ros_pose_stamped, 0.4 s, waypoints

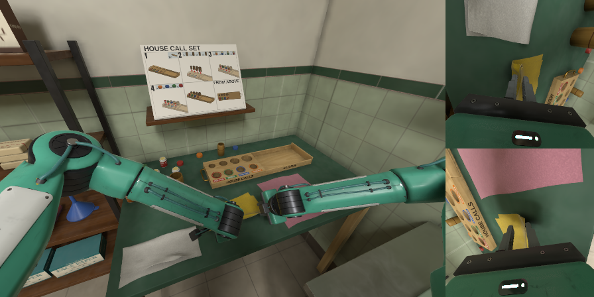R 538 -295 854, 57 6 -82, -82 -2 -57, 26. L 526 -102 854, 56 5 -83, 83 1 56, 12. Base. Head -15 32. Camera 142 -26 1428, 82 -22 -53, -26 -97 0
right_pose: {position: {x: 0.5384, y: -0.2950, z: 0.8540}, orientation: {x: -0.686, y: 0.662, z: -0.194, w: 0.231}}
right_gripper: {position: 0.0264}
left_pose: {position: {x: 0.5257, y: -0.1023, z: 0.8539}, orientation: {x: 0.667, y: 0.684, z: 0.225, w: 0.191}}
left_gripper: {position: 0.0121}
base: {forward: 0.0000, left: 0.0000, turn_left: 0.000}
head: {pan: -0.262, tilt: 0.558}

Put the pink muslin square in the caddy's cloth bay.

right_pose: {position: {x: 0.5387, y: -0.2946, z: 0.8548}, orientation: {x: -0.685, y: 0.662, z: -0.197, w: 0.230}}
right_gripper: {position: 0.0278}
left_pose: {position: {x: 0.5258, y: -0.1020, z: 0.8543}, orientation: {x: 0.666, y: 0.685, z: 0.226, w: 0.190}}
left_gripper: {position: 0.0279}
base: {forward: 0.0004, left: -0.0004, turn_left: 0.001}
